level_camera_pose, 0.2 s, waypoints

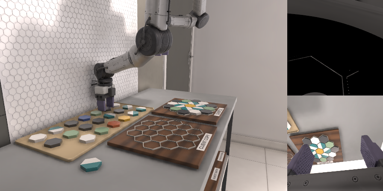R 100 44 1196, 0 100 0, 47 0 88, 94. L -181 285 964, 0 100 0, 43 0 90, 57. Base. Camera 309, 0 23 97, 100 0 0
R525511549500600500547500588094 L455571491500600500543500590057 B500500500

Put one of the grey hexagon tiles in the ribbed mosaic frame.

L455571491500600500543500590018
